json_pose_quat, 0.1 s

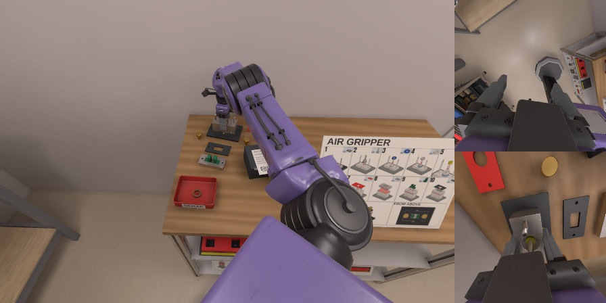R 549 -584 55, 0 0 -100, -42 91 0, 48. L 403 426 509, 0 0 -100, 0 -100 0, 94. Base. Head -50 49. Camera 100 -60 670, 41 -50 -76, -77 -64 0
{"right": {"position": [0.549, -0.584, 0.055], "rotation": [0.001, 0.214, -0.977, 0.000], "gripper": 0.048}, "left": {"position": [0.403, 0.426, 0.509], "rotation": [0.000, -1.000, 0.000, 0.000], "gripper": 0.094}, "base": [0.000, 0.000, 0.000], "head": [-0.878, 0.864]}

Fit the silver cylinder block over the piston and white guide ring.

{"right": {"position": [0.548, -0.584, 0.055], "gripper": 0.062}, "left": {"position": [0.403, 0.427, 0.509]}, "head": [-0.875, 0.864]}
